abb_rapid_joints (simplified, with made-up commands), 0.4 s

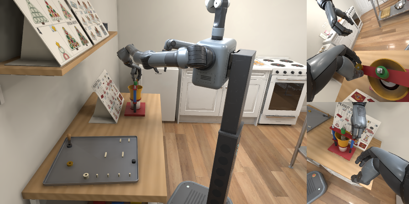R joints 24 72 -20 116 88 -73 13, 514 -256 273, -32 13 -94, 83 51 -21, 40, tips 17 18 124, 26 75 125, 6 75 124, -15 75 121. L joints 77 12 -55 43 101 -78 -70, 633 -74 230, 0 1 -100, 31 95 1, 21, tips 16 -28 124, 25 -64 125, 6 -66 125, -13 -42 57. Torso joints 841. Base. Camera -257 1271 739, 44 -81 -40, -87 -49 3
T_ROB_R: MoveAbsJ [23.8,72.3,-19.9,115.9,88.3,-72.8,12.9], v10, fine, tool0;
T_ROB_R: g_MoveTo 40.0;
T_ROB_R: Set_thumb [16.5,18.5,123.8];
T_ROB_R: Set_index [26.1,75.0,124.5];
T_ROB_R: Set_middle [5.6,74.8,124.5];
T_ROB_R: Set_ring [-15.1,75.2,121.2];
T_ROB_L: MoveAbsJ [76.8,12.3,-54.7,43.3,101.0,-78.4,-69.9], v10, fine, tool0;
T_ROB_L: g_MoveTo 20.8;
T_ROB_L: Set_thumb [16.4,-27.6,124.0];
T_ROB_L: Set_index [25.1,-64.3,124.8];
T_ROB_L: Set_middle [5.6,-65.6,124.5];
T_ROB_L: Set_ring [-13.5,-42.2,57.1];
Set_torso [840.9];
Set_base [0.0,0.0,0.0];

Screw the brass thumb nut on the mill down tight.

T_ROB_R: MoveAbsJ [23.8,72.3,-19.9,115.8,88.4,-72.8,12.8], v10, fine, tool0;
T_ROB_R: g_MoveTo 39.9;
T_ROB_R: Set_thumb [16.6,18.2,123.9];
T_ROB_R: Set_index [26.0,75.5,124.7];
T_ROB_R: Set_middle [5.6,74.5,124.2];
T_ROB_R: Set_ring [-15.5,75.5,121.2];
T_ROB_L: MoveAbsJ [69.4,26.4,-61.4,73.2,86.9,-58.4,-25.9], v300, fine, tool0;
T_ROB_L: g_MoveTo 26.2;
T_ROB_L: Set_thumb [17.3,-24.4,124.4];
T_ROB_L: Set_index [25.2,-67.9,124.9];
T_ROB_L: Set_middle [5.6,-68.7,124.9];
T_ROB_L: Set_ring [-13.3,-41.8,57.3];
